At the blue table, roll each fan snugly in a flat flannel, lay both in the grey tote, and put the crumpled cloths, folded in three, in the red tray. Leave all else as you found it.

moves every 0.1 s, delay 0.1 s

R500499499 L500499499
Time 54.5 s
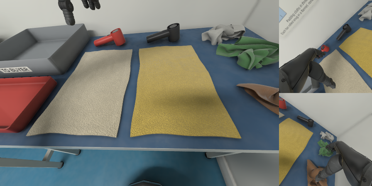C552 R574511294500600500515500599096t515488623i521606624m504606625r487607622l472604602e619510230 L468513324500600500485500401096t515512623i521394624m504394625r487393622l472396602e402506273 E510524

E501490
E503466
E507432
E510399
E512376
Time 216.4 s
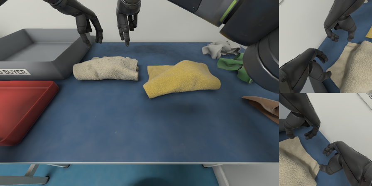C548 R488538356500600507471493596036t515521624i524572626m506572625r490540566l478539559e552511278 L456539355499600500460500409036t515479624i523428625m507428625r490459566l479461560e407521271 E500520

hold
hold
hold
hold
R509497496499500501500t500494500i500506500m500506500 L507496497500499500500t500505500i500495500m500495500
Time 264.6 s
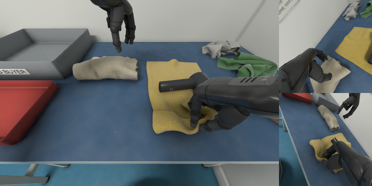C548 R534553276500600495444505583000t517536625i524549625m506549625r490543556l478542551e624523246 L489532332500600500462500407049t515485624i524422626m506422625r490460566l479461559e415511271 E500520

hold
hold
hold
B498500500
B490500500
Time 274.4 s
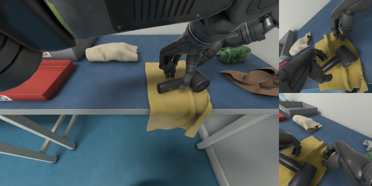C548 R552553333458589483462500592006t515536625i524557625m506557625r490540566l479539560e620538256 L529551310500598482526483405056t515489624i524418626m506418625r490460566l479461559e459507274 E500520

R498507498 L499510499
R498503499 L499505499
hold
hold
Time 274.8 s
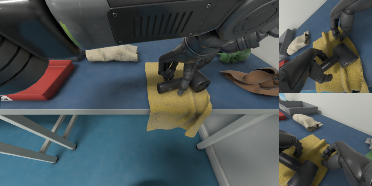C548 R551556333457589483462499592006t515536625i524557625m506557625r490540566l479539560e620539255 L529556310500598482526483405056t515489624i524418626m506418625r490460566l479461559e458509275 E500520

hold
L499498499t500495500i500505500m500505500
L499497499
L499497499501500499500t500495500i500505500m500505500
Lt500496500i500506500m500505500
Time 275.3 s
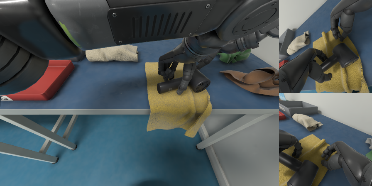C548 R551556333457589483462500592006t515536625i524557625m506557625r490540566l479539560e620539255 L529556310500598482526483405048t515485624i524422626m506422625r490460566l479461559e458509276 E500520

Lt500496500i500506500m500505500
Lt500496500i500506500m500505500
Lt500496500i500506500m500505500
Lt500496500i500506500m500505500
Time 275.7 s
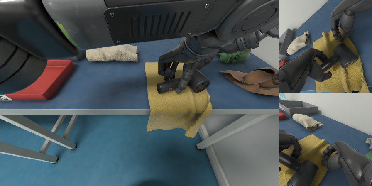C548 R551556333457589483462500592006t515536625i524557625m506557625r490540566l479539560e620539255 L529556310500599483526484405037t515480624i524429626m506428625r490460566l479461559e458509276 E500520

Lt500495500i500501500m500505500
Lt500495500m500505500
Lt500495500m500505500
Lt500499500i500502500m500501500
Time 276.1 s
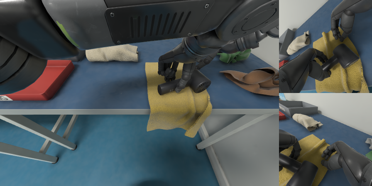C548 R551556333457589483462499592006t515536625i524557625m506557625r490540566l479539560e620539255 L529556310500599483526484405028t515476625i524431626m506434626r490460566l479461559e458509276 E500520

Lt501487497i499509498m500506497r500499499l500499499
Lt502474491i498515496m499512494r500500497l501500498
Lt503465486i498518494m499517492l501500497
Lm499516493r500500497l501500497
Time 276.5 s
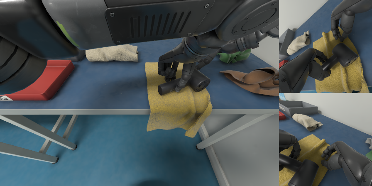C548 R551556333457589483462500592006t515536625i524557625m506557625r490540566l479539560e620539255 L529556310500599483526484405024t515473624i523433625m506435625r490460564l479461558e458509275 E500520

L499498499i498519494m500517493r500500497
Lr500500497l500500498
Lr500500497l500500498
L499497499
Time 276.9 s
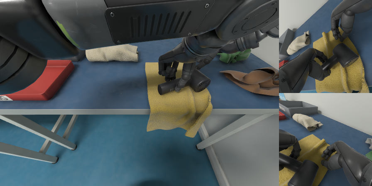C548 R551556333457589483462499592006t515536625i524557625m506557625r490540566l479539560e620539255 L529556310500599483526484405023t515473624i524433626m507435625r490460560l479461555e458508275 E500520

L499495499500501500500r500499497l500499498
R499499499499500500500 L499492499
L499489499499502500500
L500488499499503500500m498518492r500499499l500499499
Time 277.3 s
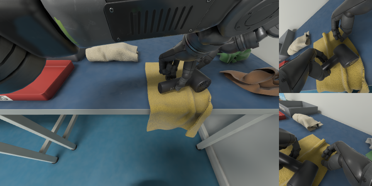C548 R551556333457588482462500592006t515536625i524557625m506557625r490540566l479539560e620539255 L529554310500599483525483405023t515473624i524434626m507435625r490459557l479460553e458508275 E500520

L499489500500503499500
R499498498 L499491499500504499500
R498499497 L499493499500504499500r499499499l500499499e498498499
R498499495e502499498 L500495499500506499500e497499500
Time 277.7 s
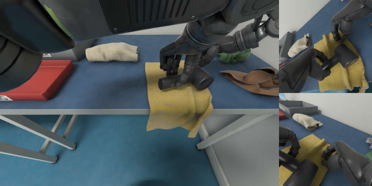C548 R551556332457588482462500592006t515536625i524557625m506557625r490540566l479539560e620539255 L529551310500598482520482404023t515473624i524434626m506435625r490459557l478459552e457507275 E500520

R499500492e503499496 L500497499501507498500e495501501
R499499489 L500497499500509497500
R499500487 L499497498500510497500
R498500488 L500498499500510498500
